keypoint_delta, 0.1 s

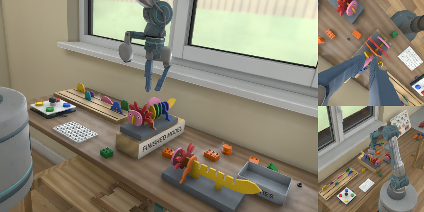R -4 257 853, 0 100 0, -98 0 17, 16. Base. Camera 481, 4 35 94, 100 -10 0

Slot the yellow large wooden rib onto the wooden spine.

R465500544498500503497500497 B500500500
